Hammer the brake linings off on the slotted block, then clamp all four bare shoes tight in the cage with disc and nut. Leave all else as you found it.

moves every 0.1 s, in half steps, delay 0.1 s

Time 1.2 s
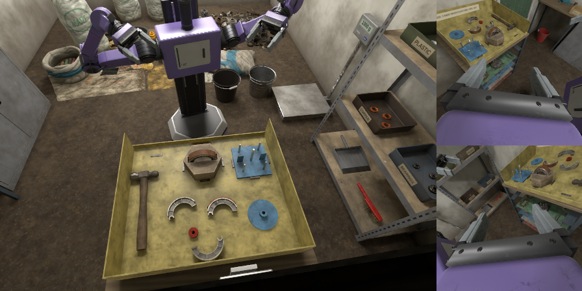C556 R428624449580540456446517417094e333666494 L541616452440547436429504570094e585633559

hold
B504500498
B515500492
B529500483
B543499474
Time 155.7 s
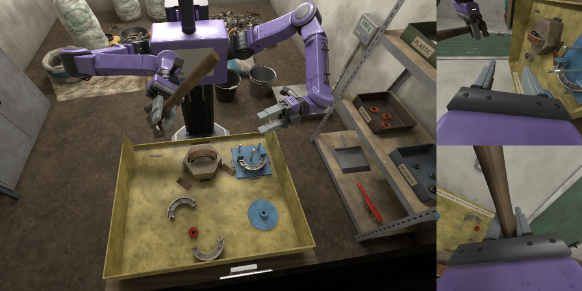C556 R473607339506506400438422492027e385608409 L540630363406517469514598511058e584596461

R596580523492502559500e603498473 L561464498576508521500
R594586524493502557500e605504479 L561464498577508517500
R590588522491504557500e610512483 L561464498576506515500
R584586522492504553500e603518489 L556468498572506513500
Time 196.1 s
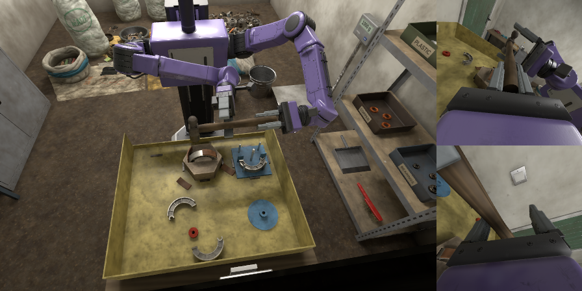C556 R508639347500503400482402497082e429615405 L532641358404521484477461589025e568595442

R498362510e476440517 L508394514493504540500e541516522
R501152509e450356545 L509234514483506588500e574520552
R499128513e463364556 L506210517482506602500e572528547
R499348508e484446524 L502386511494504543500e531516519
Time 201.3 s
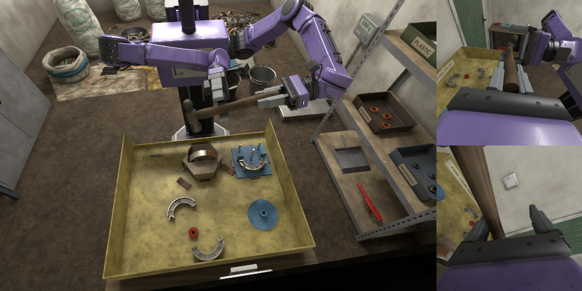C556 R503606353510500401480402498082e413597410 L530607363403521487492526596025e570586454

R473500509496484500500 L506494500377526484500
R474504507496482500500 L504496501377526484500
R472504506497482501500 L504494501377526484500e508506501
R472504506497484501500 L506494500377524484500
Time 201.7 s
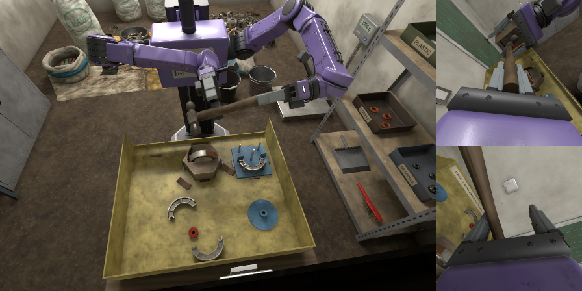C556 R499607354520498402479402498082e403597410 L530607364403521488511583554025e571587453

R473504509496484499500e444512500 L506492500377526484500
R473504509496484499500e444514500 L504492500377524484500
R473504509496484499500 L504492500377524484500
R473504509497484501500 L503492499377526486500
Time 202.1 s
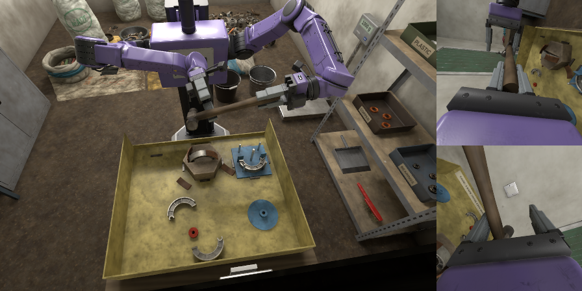C556 R495608355530496405479402498082e393599411 L530607364403523488525595483025e572587454

R475504510496482500500 L502492501378528487500e512510502
R475506510496484500460 L504492500385526487500e510508502
R484518507498488499460 L506494500417516491500e507504505
R496528505500494500460
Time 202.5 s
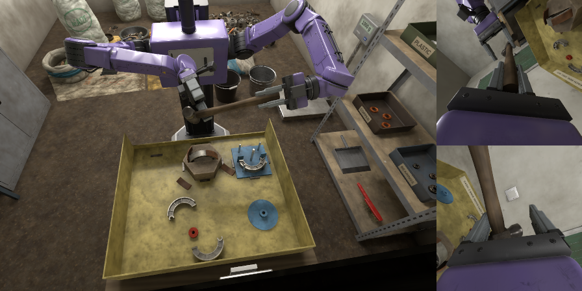C556 R491609357540494408479402497065e385601412 L529605364403521489522558421025e574589453

R503528503500498500460
R507526505499500502460
R502516505
hold
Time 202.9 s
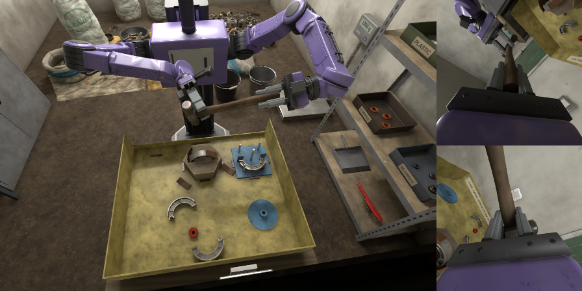C556 R491614357541494409479402497029e386603411 L530606364403522489520549415025e574589453

hold
hold
R499500502
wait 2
L503496499499496502533
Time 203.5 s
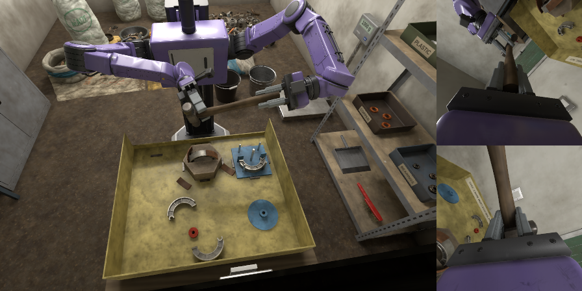C556 R491615357541494409478402497029e386603411 L530606364403522489521549415025e573589453

hold
L504496500
hold
hold
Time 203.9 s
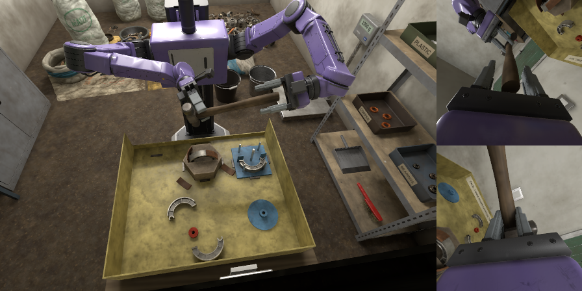C556 R491615357541494409479402497029e386603411 L530606363403522488522549415058e574589454

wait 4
L497500501
hold
hold
hold
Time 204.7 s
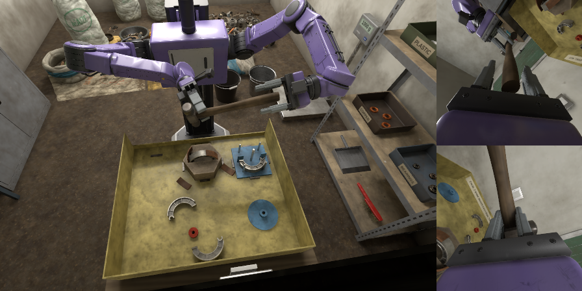C556 R491615357541494409479402497029e386603411 L530606363403522487522549415058e574589454

hold
R479502498e480510503
R455506495e456516509
R420514490e423524522
R398518486501502498500e405528534 L497498503
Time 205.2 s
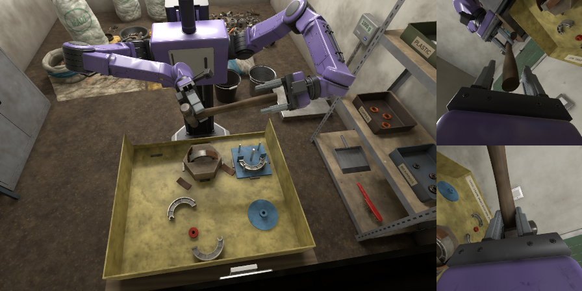C556 R487616357541494409479402497029e379605412 L531606363403521487522549415058e574589454

R387528482508504495500e399534544
R391534477519506490500e408534548 L497498501500498500500
R413542475534508485500 L485502494509490499500
R437544473546512481500 L470506484518480498500
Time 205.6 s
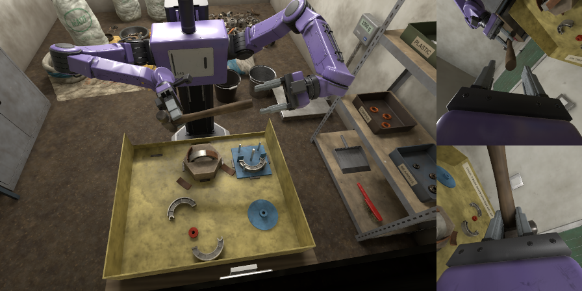C556 R468622353539499408475404490029e363611420 L530606363403522487522549416058e573588454

R454546474554516478500 L448510473531466497500
R460542476554520476500 L432516465538452496500
R462542477554522476500 L422524463543442495500e423432532
R461542478552524477500 L419536464542436493500
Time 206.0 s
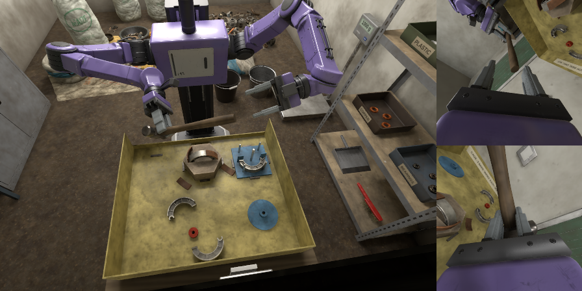C556 R458631348531527409458418461029e361610422 L519609357410529468543565437058e565580458

R461542478551526479500e506498496 L424548470536432490500
R460542480548528480500 L428556476527430487500
R464538482546530481500 L439560487515432489500
R467534485539528483500 L446560494508436490500e452474539
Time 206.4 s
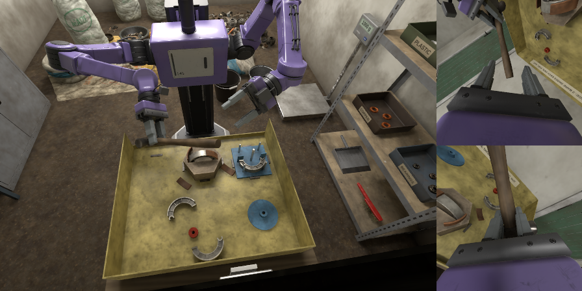C556 R452639344522549416443436448029e362610422 L507616353427541445564570468058e548570465

R473528487533526487500 L455552500500442494485e505494526
R480522490527522491500 L462546504497454497500e559516504
R486516492522518493500 L465540508496464499500e627558472
R486514492517516494500 L471534508496470500500e657594443
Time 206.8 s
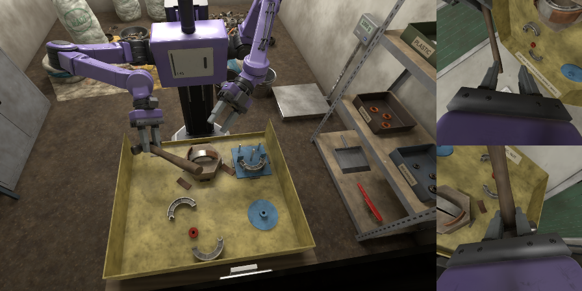C556 R447644342514564424430452447029e365608420 L498625353450543425573568490043e555572466

R486514492517516494500 L481522505492470503500e632600436
R484516492519520495500 L485518505487466506487e573578438
R476522491526526493500 L472526511482456514500
R466528489531534491500 L457538517476448523500
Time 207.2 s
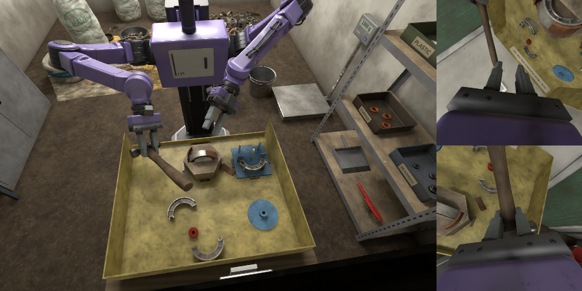C556 R445647340509572431423462450029e367608419 L494631354464539415572569501030e571586455

R461534485536542490500 L452548524473444537500
R460538482537546493500 L457556528472446545500
R462540483538548496500 L467564536475450554500
R463544484536548497500e545502472 L476572540478452558500
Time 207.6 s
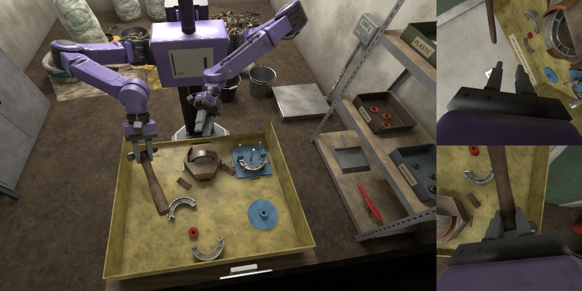C556 R438654337498585448410476464029e373606416 L487640358488521403554584511030e558588440

R467562481530542499500e537516471 L483578543483456560500
R472584478522532500500 L488578541488460558500
R479598477513518501500 L494564532491468546500
R486598480506510500500 L498546523493476534500
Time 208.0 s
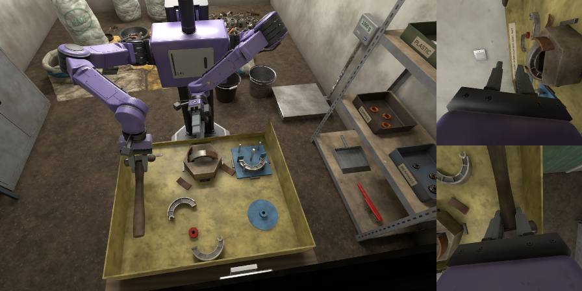C556 R432667334489593466403482483029e379610410 L483653365508511401518598512030e540593429

R492580486 L501524513
R497560492 L503510510499494508500
R499540497e498522493
R501530503 L501498503
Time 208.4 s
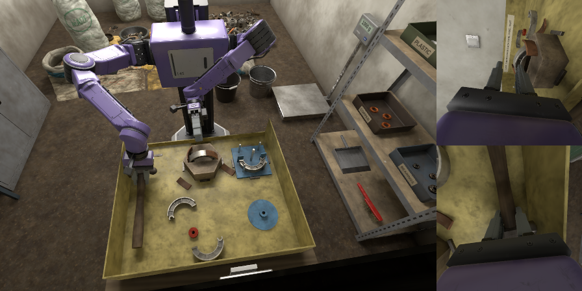C556 R431682331487594468403482486029e380615408 L483658367515510402506599511030e536595428

R501516503
hold
hold
hold
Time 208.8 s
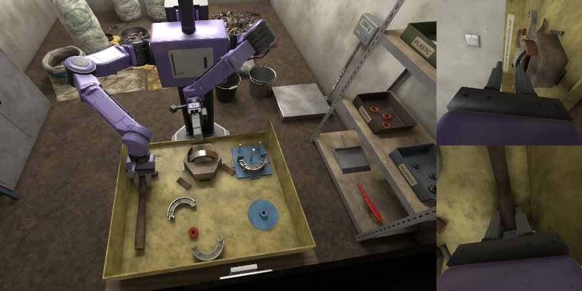C556 R431684331488594468403482486029e380616407 L483658367515510402506599511030e536595428

hold
hold
R499496502 L503500499
hold
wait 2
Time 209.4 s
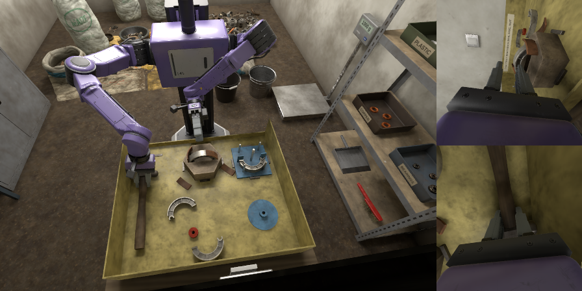C556 R431684331488594468403482485029e380616407 L484658367515510402506599511030e536595428

hold
L504512491
L509526478
R501496503 L513538466
L515538461
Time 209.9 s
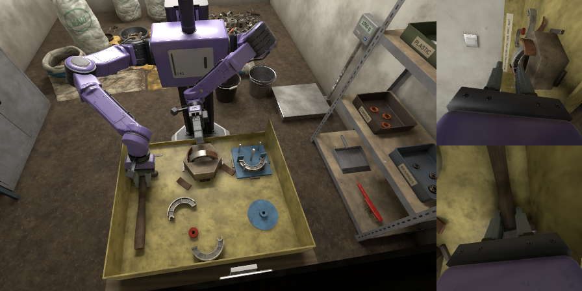C556 R431684331488594468403482485029e380616407 L485662363515510402506599511030e536598426

L513530462
L512518464
L509508467
L507504466
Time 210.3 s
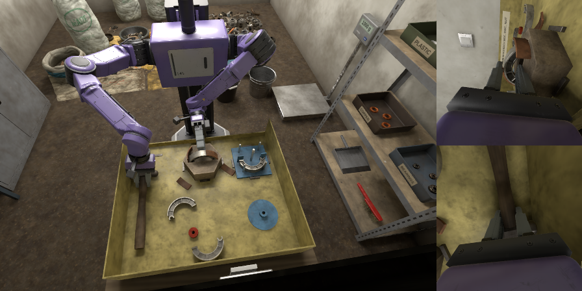C556 R431684331488594468403482485029e380616407 L486666356515510402506599511030e538602423

L505504470
L506506472
L506506479500502500471
hold
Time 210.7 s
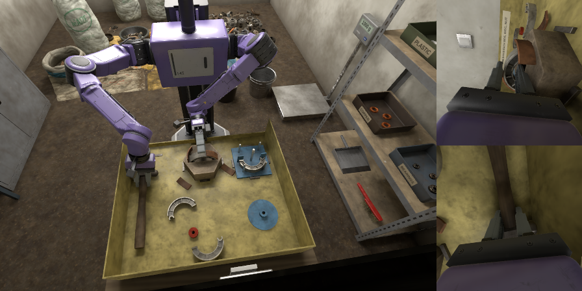C556 R431684331488594468403482486029e380616407 L487666352514510402505599511025e539604423

hold
hold
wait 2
R501496498500500500515
hold
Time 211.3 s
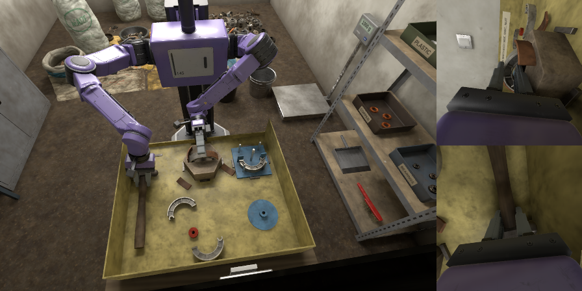C556 R431684331488594468403482486029e380616407 L487666352514510402505599511025e539604423

L505504491
hold
R502496501 L505496491
R506478507 L505482491
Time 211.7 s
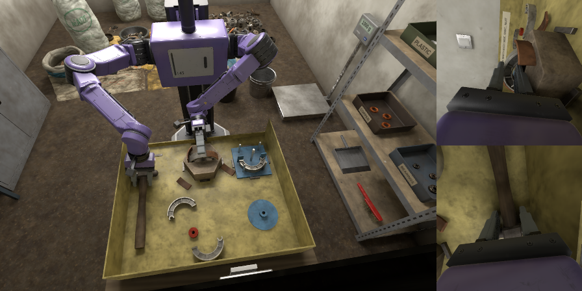C556 R431683332488594467403482486044e380616408 L487666352514510402505599511024e539604423

R508454514 L505466491
R510436519 L505452493
R508420518 L504446495
R507406516e498466516 L501446496
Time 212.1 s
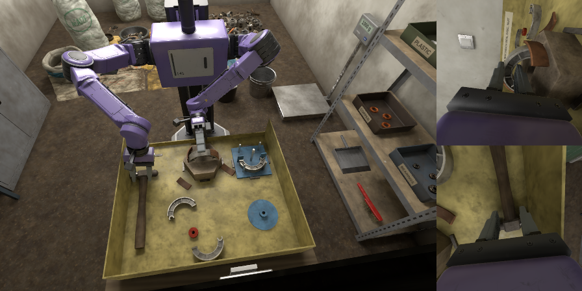C556 R432674334488594467403482486044e379611410 L487659351514511402505599511024e542601425

R503396514e497466518 L504442500504500500500
R495390517 L513436499512500502500
R482404534499498497500 L537436493528498505500
R464428559495498496500 L565444489551498507500e610498547
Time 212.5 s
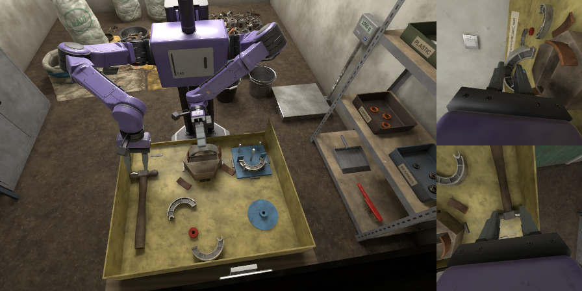C556 R431655337488594467403483485044e378604414 L490649351514518403505598518024e549596429

R447454580494496493500 L585454486569498510500e619510553
R436470593492496493500 L592464489577500513500
R432476598493496491500 L592476489578502513500
R431478600495496492500 L592490491580502514500
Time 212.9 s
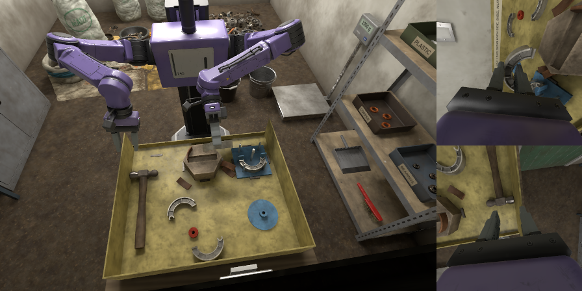C556 R422648352493592462402486484044e361604427 L505642348513557419499582558024e568598438

R433480596495498492500 L593506493580500514500
R436482593494498493500 L592520495580500514500
R445486580496498494500 L593536498581500512500
R460490559498498495500 L591546499581502512500
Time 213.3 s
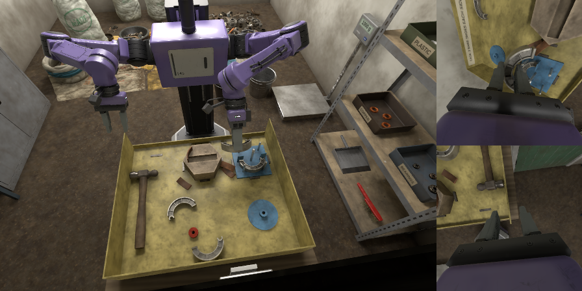C556 R411644369498591458402490483044e346613442 L522645347507589456494544589024e569600437

R475494536 L584558500575502512500
L572568498562502511500
R496500505 L553570497545500507500
L530564499526500504500
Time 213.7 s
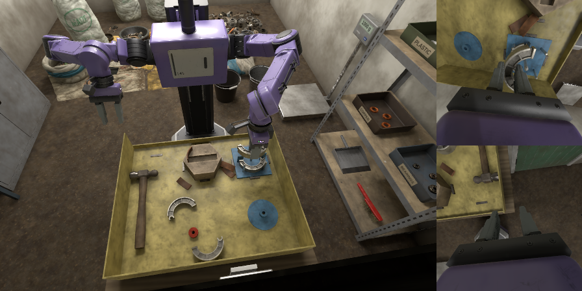C556 R407643373500591458402492482044e343616445 L535656346501600495493505600024e561606429

L513546501
hold
L502508501
hold
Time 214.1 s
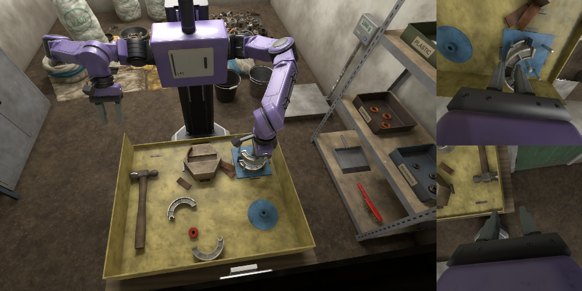C556 R407644373500591458402492482044e343616445 L536662346500600500493500600024e561609427

hold
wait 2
R500502500
hold
hold
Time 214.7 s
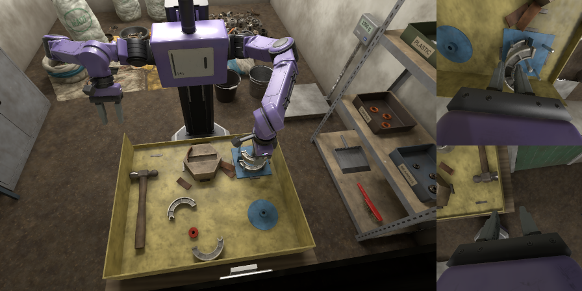C556 R407644373500591458402491482044e343616445 L537662346500600500493500600024e561609427

hold
R500500500 L499508504498500499500
L497520507496500500500
L497534507
L499542504
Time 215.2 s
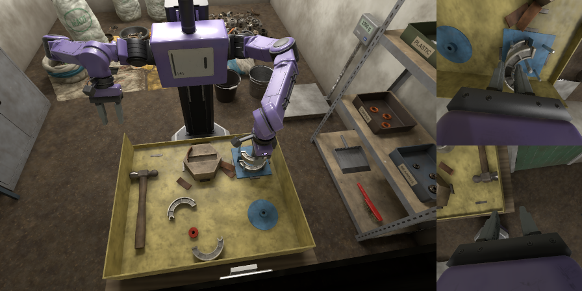C556 R407644373500591458402492482044e343616445 L536664347500600498493502600024e563610428

L499544502
L500542500
L500534500
L502526501
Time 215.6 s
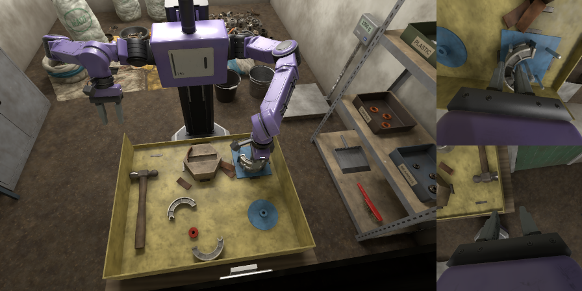C556 R407644373500591458402492482044e343616445 L536672347500600498493502600024e565613427

hold
L499506502
hold
hold
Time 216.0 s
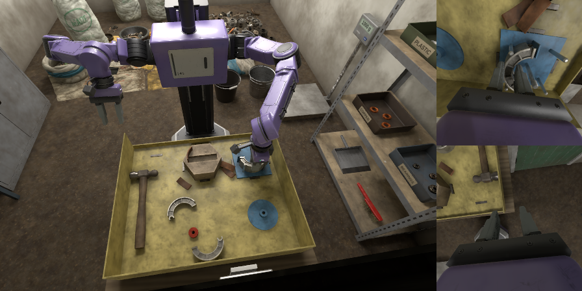C556 R407644373500591458402491482044e343616445 L536675347500600498493502600024e565614427

hold
L500500500500500500511
hold
hold
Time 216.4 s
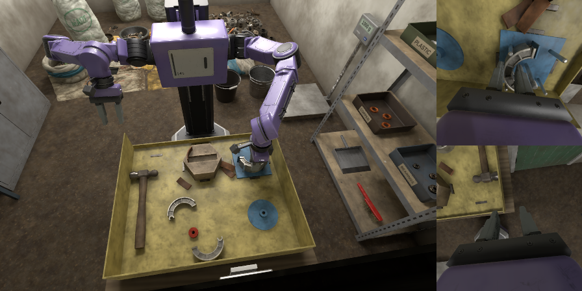C556 R407644373500591458402491482044e343616445 L536675347500600498493502600035e565614427

hold
L500496500
L500482500
L500464500
L499446502
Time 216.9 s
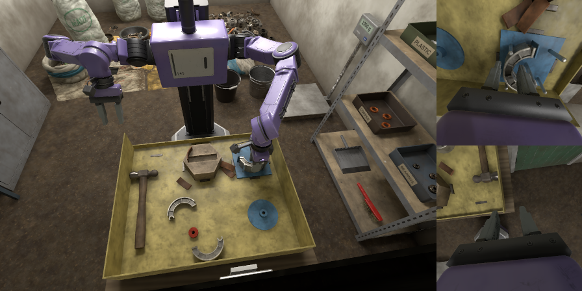C556 R407644373500591458402491482044e343616445 L536672347500600498493502600035e565613427

L501432503
L502416505
L506404513496498499500
L515402534491500496500
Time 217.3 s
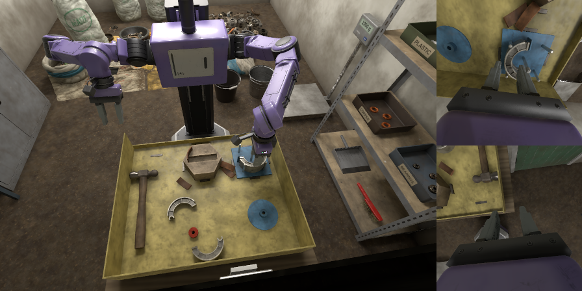C556 R407644373500591458402491482044e343616445 L536659348500600497492503600035e563607429

L525406557484500496500
L534418578481500495500
L539428588479500494500
L540442595477500493500
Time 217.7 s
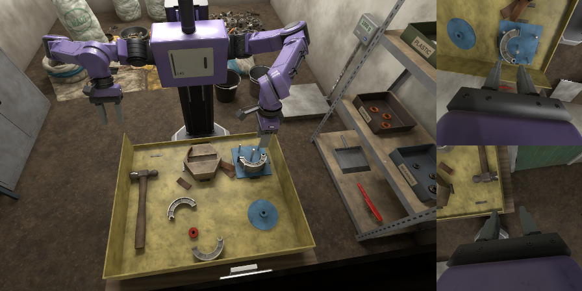C556 R407644373500591458402492482044e343616445 L542643359503599486493514599035e574599443

L541458600477500493500
L543480605475500492500
L545502605475498492500
L544520601475498492500
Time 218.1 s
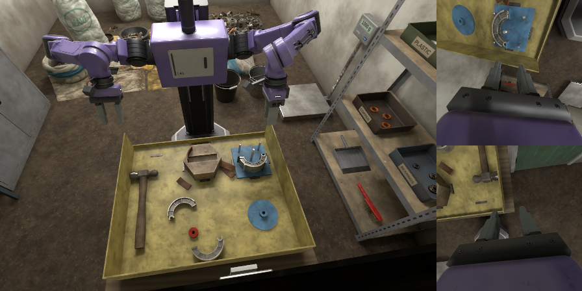C556 R407644373500591458402492482044e343616445 L549638377507595471493530595035e589602463

L538530590479500494500
L528530567485500494500
L517522543491500496500
L508514523
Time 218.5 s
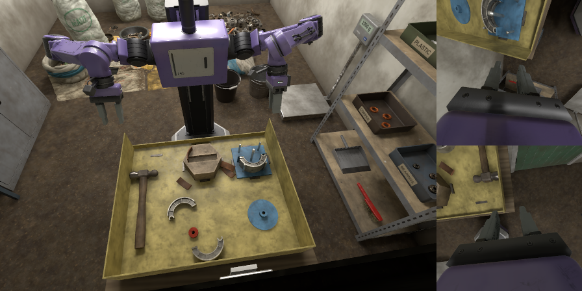C556 R407644373500591458402492482044e343616445 L555643390510591460494541591035e598613477

L503506510498500499500
hold
hold
hold
B502500504
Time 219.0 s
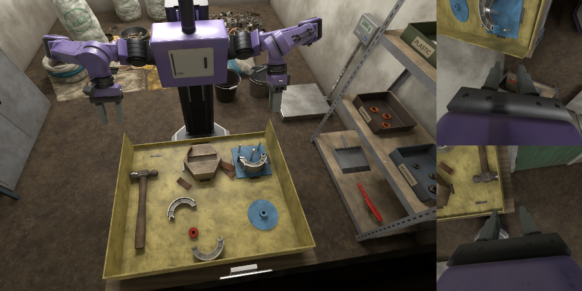C556 R407644373500591458402491482044e343616445 L555643391511591459495542591035e599614478

B509500517
B518501534
R504502495 L506504496 B527501549
R507502492 B533501557
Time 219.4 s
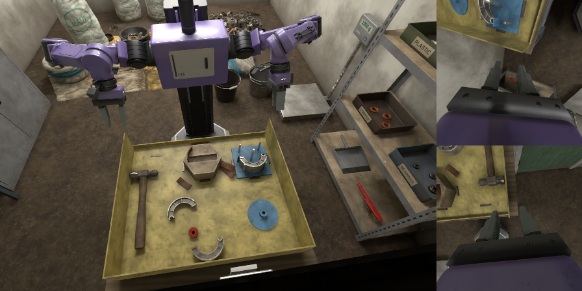C556 R417644365503591458404492475044e350616427 L563643394514590460488542590035e601614484

R506502496 B536502563
R503500499500498500500 L499500502 B536502566
L500498504 B532502560
B526501548
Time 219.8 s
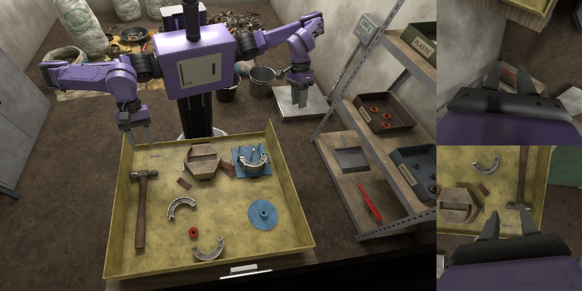C556 R447644342511591459410492457044e368616393 L584644398521591463471541586035e604614495

R497498503 L499498502 B518501535
B509500518
R492498503
L493496502
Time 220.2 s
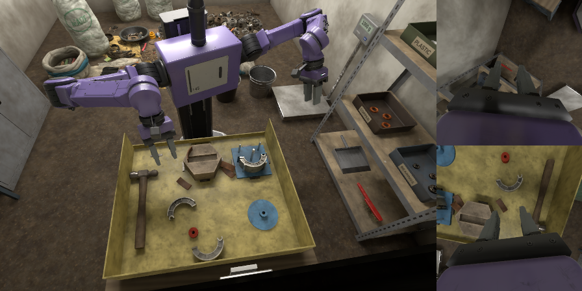C556 R461644335514591461414491450044e375616382 L594644402523591465464541584035e605614499

L496498500
hold
hold
hold
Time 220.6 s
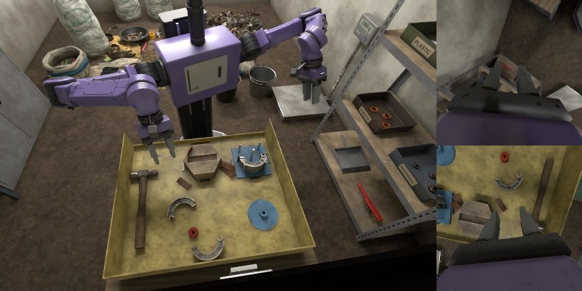C556 R460644335514591460414492449044e375617382 L593644402524591465464542584035e605614499

hold
hold
hold
hold
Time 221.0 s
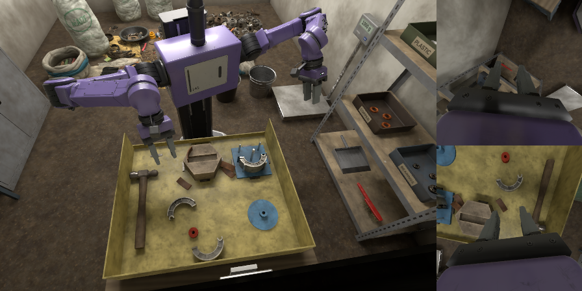C556 R460644335515591460414492449044e375617382 L593644402524591465464542584035e605614499

R500498496506508496500
R500496489510518491500
R502492479520534482500
R503492471528548477500
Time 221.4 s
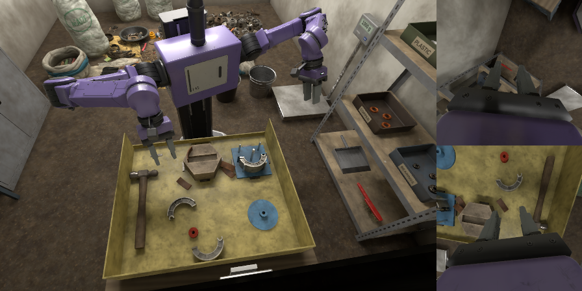C556 R460643334515592464410498457044e376616381 L593644402524591465464542584035e605614499

R503492465536558473500
R502498462539562472500
R502504462540564475500
R502512462541564477500
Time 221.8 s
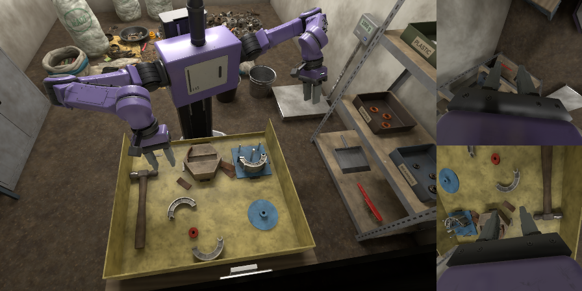C556 R461643327520596479402520494044e379612380 L593644402524591465464542584035e605614499

R501522464542566480500
R504534463543566483500
R504546463544566487500
R502554462544564491500
